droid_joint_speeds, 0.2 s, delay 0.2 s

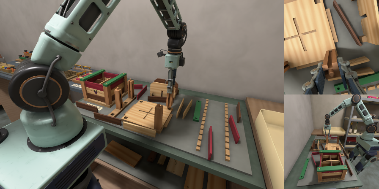R joints 31 38 17 91 -13 53 -99, 540 -177 161, 0 0 -100, 100 -1 0, 28. Torso joints 417. Base. Camera -140 -348 496, 78 40 -48, 45 -90 -1

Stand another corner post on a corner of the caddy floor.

[-0.03, -0.01, -0.01, 0.01, -0.03, -0.02, 0.02, 0.87, 0.000, 0.000, 0.000, 0.00]
